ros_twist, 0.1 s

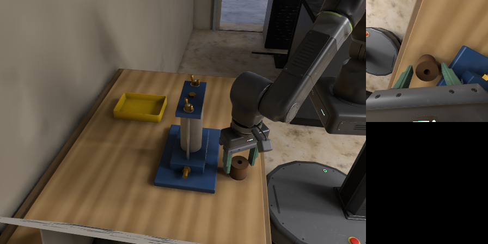R 484 353 850, 0 0 -100, 90 43 0, 64. Base. Camera 592 883 1408, 6 -78 -62, -100 -8 0

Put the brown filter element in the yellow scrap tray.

twist: {linear: {x: -0.004, y: 0.001, z: -0.033}, angular: {x: 0.00, y: 0.00, z: 0.00}}
gripper: {position: 0.064}
cmd_vel: {linear: {x: 0.000, y: 0.000}, angular: {z: 0.00}}
